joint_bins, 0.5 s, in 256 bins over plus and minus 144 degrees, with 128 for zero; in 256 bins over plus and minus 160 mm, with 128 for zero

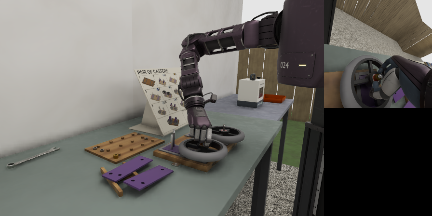R joints 85 57 -124 127 78 -26 -25, 316 -98 56, 2 1 -100, -1 100 1, 14, tips 14 20 90, 15 55 91, 6 38 54, -9 35 48, -18 34 44. Torso joints 709. Base. Camera 542 510 307, -16 -96 -21, -99 16 1

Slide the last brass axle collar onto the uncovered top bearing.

129 129 128 129 129 127 128 39 128 130 128 128 129 129 128 127 132 128 128 130 128 128 130 128 128 128 128
